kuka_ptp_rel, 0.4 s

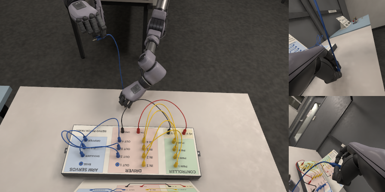R joints 68 -10 83 26 -87 -15, 712 -68 410, 40 35 -85, 68 51 53, 0, tips 16 35 108, 22 55 110, 5 45 63, -12 43 56, -28 40 51. L joints 56 -12 44 35 -69 -41, 710 1 42, -1 -31 -95, -64 73 -23, 6, tips 14 -35 124, 21 -56 126, 5 -56 125, -11 -50 122, -29 -52 109. Torso joints 354. Base. Camera 1287 73 839, -61 3 -79, -1 100 4

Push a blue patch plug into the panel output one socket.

R: PTP_REL {A1 -2.61, A2 3.17, A3 0.18, A4 4.14, A5 -1.78, A6 5.41}
R: GRIP(0.0)
L: PTP_REL {A1 -2.38, A2 3.01, A3 11.37, A4 2.98, A5 -5.74, A6 1.43}
L: GRIP(0.0)
